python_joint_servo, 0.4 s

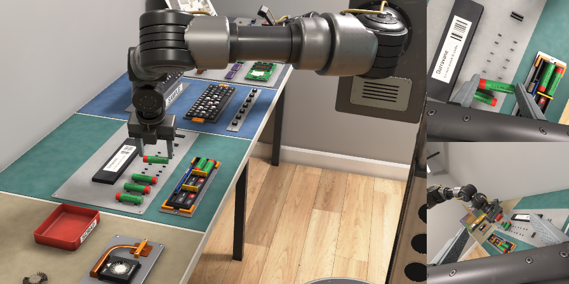R joints 12 45 -19 139 -32 -13 -95, 441 -122 256, 52 85 -7, 77 -51 -39, 110. L joints 96 32 -123 96 -42 6 -102, 559 190 64, 8 -31 -95, -97 -24 -1, 64. Torso joints 748. Camera 25 1271 745, 29 -83 -48, -94 -34 2
right.servo_j([0.212, 0.791, -0.338, 2.423, -0.561, -0.220, -1.664])
right.gripper.move(0.110)
left.servo_j([1.678, 0.560, -2.140, 1.674, -0.728, 0.106, -1.784])
left.gripper.move(0.064)
torso.move(0.748)

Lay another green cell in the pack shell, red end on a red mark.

right.servo_j([0.202, 0.788, -0.337, 2.417, -0.557, -0.214, -1.678])
left.servo_j([1.641, 0.631, -2.079, 1.952, -0.817, -0.276, -1.102])
left.gripper.move(0.054)
torso.move(0.752)
